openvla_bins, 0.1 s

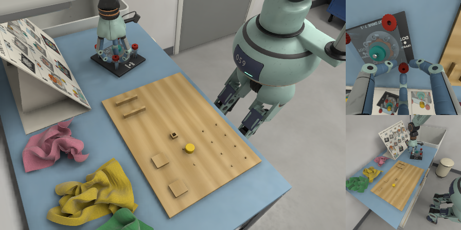R -196 -201 853, -6 64 77, 10 77 -63, 31, tips 0 -24 147, 20 12 146, -20 12 146. Base. Camera 606, 6 -64 -77

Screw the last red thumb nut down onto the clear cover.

128 128 128 128 128 128 48 128 131 128 126 126 128 131 127 128 128 128 128
